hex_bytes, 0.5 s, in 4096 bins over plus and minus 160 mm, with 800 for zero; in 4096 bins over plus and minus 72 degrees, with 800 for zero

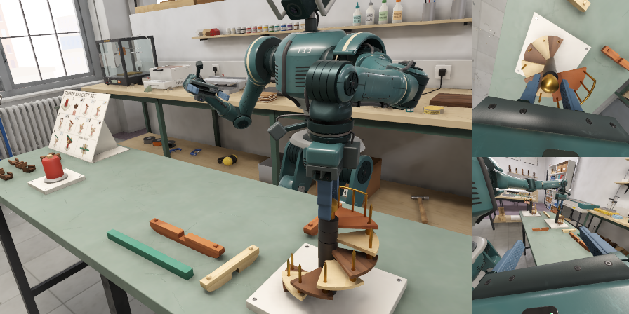R -105 223 1241, 43 7 -90, -83 -36 -43, 110. L 132 301 532, -1 100 0, 44 0 90, 41. Base. Camera 498, -3 35 94, 100 8 0

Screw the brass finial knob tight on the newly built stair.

8008008008008008000007FC80080080A800195A10800800800
